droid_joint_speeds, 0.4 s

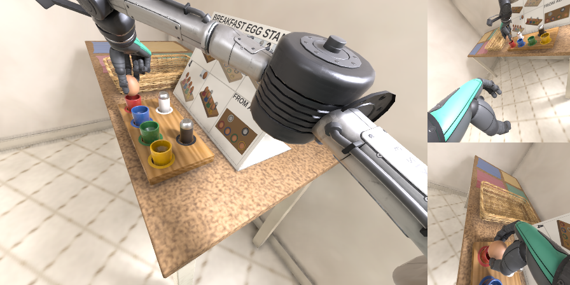R joints 124 -1 -89 46 68 -78 64, 746 37 898, 2 8 -100, 97 -25 0, 38, tips 14 19 125, 24 71 126, 7 73 126, -10 42 58, -21 41 53. L joints 137 104 -69 124 110 -92 7, 393 368 988, 1 -1 -100, -94 34 -1, 62, tips 15 -8 124, 24 -85 126, 6 -85 125, -10 -41 66, -22 -39 59. Torso joints 81. Base. Head -18 20. Camera 251 -29 1105, 71 -29 -65, -29 -95 11

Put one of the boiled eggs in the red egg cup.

[-0.04, 0.03, -0.01, 0.07, -0.03, 0.02, 0.04, 0.76, 0.000, 0.000, 0.000, 0.000, 0.000, 0.000, 0.000, 0.000, 0.000, 0.000, 0.000, 0.000, 0.000, 0.000, 0.000, 0.00, 0.00, 0.00, 0.00, 0.00, 0.00, 0.00, 0.35, 0.000, 0.000, 0.000, 0.000, 0.000, 0.000, 0.000, 0.000, 0.000, 0.000, 0.000, 0.000, 0.000, 0.000, 0.000, 0.000, 0.000, 0.000, 0.000, 0.00, 0.00]
